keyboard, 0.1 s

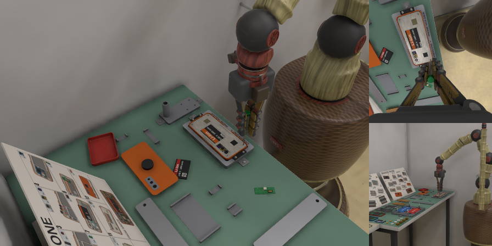R 132 627 579, 1 100 0, 90 -1 43, 10. Base. Camera 1567, -3 72 69, 100 4 0

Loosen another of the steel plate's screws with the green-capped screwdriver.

> d1 w1 q13 x10
